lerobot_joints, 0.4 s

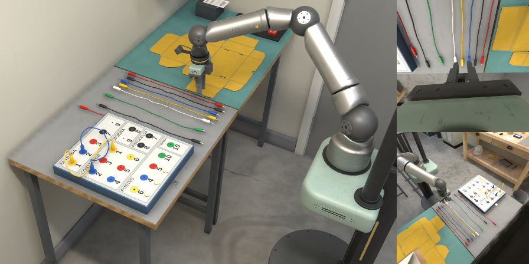R joints 36 54 56 80 136 -75 19, 625 -46 127, -9 -1 -100, 8 -100 0, 20. Torso joints 494. Camera 0 1363 1284, 30 -68 -67, -89 -45 6
{"j1.pos": 35.9, "j2.pos": 54.2, "j3.pos": 55.7, "j4.pos": 79.8, "j5.pos": 136.3, "j6.pos": -74.6, "j7.pos": 19.2, "grip.pos": 18, "t1.pos": 493.7}

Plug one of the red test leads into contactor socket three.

{"j1.pos": 38.5, "j2.pos": 58.5, "j3.pos": 51.7, "j4.pos": 73.3, "j5.pos": 138.7, "j6.pos": -86.8, "j7.pos": 13.5, "grip.pos": 18, "t1.pos": 493.7}
